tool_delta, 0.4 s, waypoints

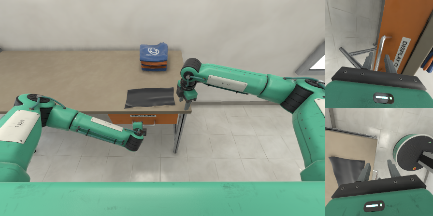R 112 522 434, -1 100 0, 34 0 -94, 51. L -132 701 400, -1 67 74, 0 -74 67, 35. Base. Head 0 52. Camera 1408, 0 79 61, 100 0 0

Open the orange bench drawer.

R500500500500500500500 L500502524500500500500
